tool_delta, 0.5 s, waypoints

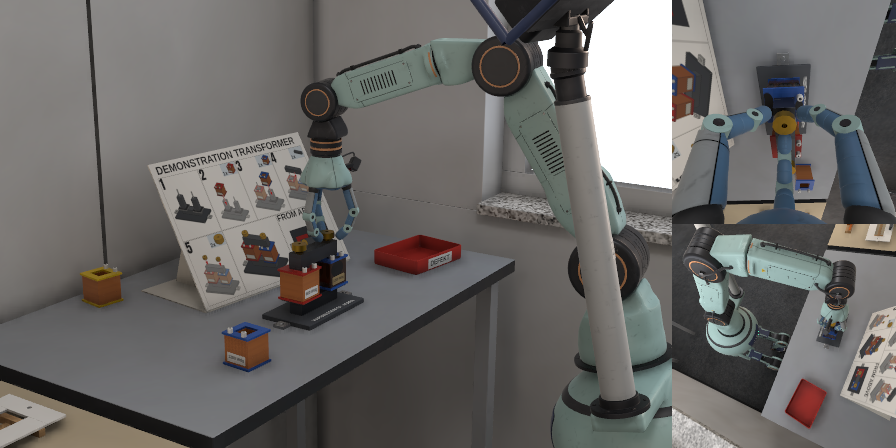R -21 571 1941, 0 100 0, 39 0 -92, 34, tips 0 -25 147, 22 13 147, -21 13 146. Base. Camera 717, 0 28 96, 100 1 0

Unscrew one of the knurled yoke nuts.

R500500500500501634503t500500500i502501500m498500500 B500500500
